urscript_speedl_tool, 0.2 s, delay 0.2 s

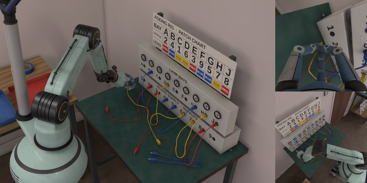R -39 1260 1645, 64 63 45, 77 -47 -44, 2, tips 0 -14 146, 1 0 142, -11 7 146. Base. Camera 2090, 0 63 78, 100 0 0

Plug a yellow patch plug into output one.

speedl(in_tool([0.045, 0.026, 0.082, -0.11, 0.05, 0.12]), a=5)
rq_move(255)
set_thumb([0.000, -0.015, 0.015])
set_index([0.030, 0.014, 0.029])
set_middle([-0.021, 0.014, 0.020])
set_base([0.000, 0.000, 0.00])
